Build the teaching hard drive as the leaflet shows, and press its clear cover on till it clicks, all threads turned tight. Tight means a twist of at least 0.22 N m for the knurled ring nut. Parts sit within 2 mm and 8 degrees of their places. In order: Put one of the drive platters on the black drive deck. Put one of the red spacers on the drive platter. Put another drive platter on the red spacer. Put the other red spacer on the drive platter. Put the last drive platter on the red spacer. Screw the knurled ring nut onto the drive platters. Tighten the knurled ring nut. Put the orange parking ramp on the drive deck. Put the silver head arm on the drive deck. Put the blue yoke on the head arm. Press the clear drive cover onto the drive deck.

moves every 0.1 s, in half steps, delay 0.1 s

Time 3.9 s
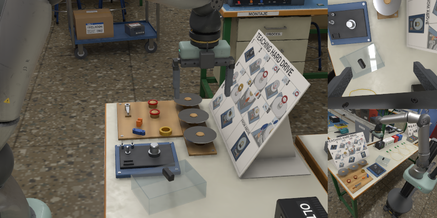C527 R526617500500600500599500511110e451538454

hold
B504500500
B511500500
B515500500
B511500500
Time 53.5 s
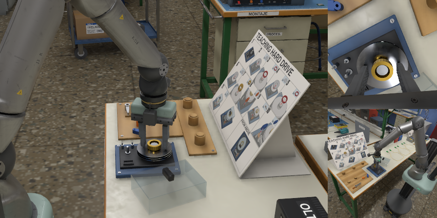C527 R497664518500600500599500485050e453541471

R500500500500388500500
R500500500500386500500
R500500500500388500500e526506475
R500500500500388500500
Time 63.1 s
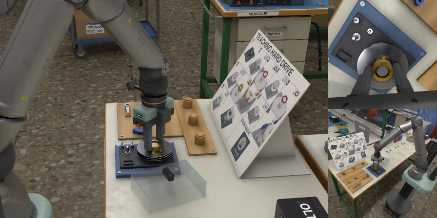C527 R497664518500600500573500569037e458542466

R499500497498612499500
R499500497498612499500
R499500497500612500500
R499500497500614500500
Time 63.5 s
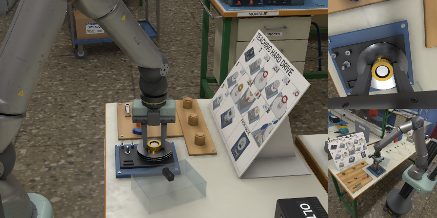C527 R497664519500600500599500489037e454542470

R499500497500614500500
R498500499499612502500
R498500499499612502500
R498500499499612502500e487500516
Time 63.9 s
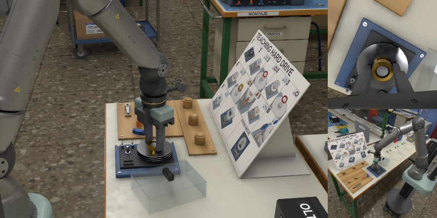C527 R497664518500600500555500417037e449541475

R498500499500612500500
R498500499500612500500
R498500499500612500500
R498500499500612500500
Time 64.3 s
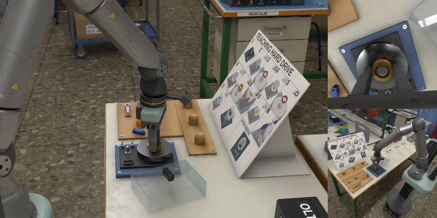C527 R497664518500600500472500404037e446541480

R498500499500612500500
R498500499500612500500
R498500499500612500500e486504518
R498500499500614500500
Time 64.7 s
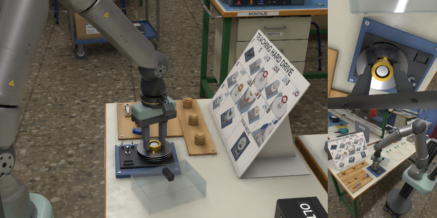C527 R497664518500600500409500459037e441542485

R498500499500614500500
R498500499500612500500
R500500500500602500500
R500500500500586500500
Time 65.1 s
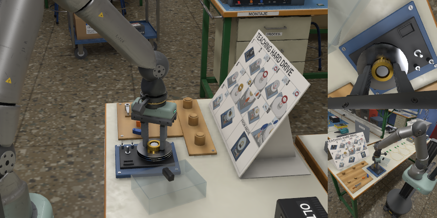C527 R497664518500600500409500542038e438543490

R500500500500560500500
R500500500500534500500
R500500500500520500500
R500500500500516500500
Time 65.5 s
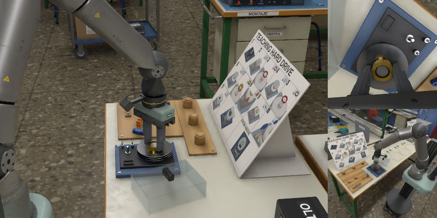C527 R497664518500600500431500572037e435545493

R500500500500514500500
R500500500500514500500
R500500500500514500500
R500500500500510500500
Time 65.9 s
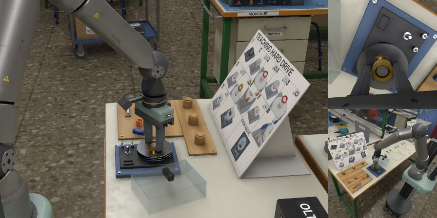C527 R497664518500600500438500578037e434545494

R500500500500508500500
R500500500500508500500
R500500500500508500500
hold
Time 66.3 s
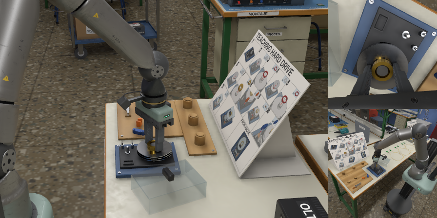C527 R497664518500600500441500581037e434545494

R500500500500506500500
hold
hold
R500500500500502500513
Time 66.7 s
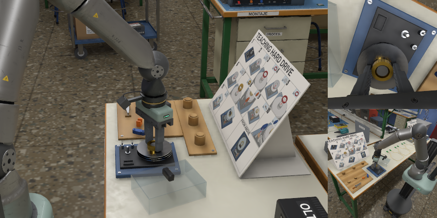C527 R497664518500600500443500582037e434545494

hold
hold
R500500500500502500500
hold
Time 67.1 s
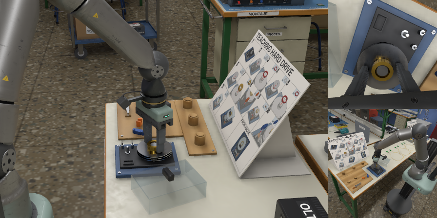C527 R497664518500600500443500582050e434545494

hold
R500488500
R499474502500496500490
R496478516500476500500
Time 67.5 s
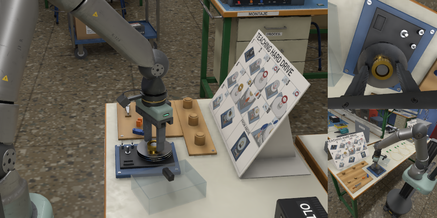C527 R497662518500600500443500582045e433545494

R492490534500452500500
R487496552500428500500
R483496563500410500500e511502501
R483498570500400500500e513506505
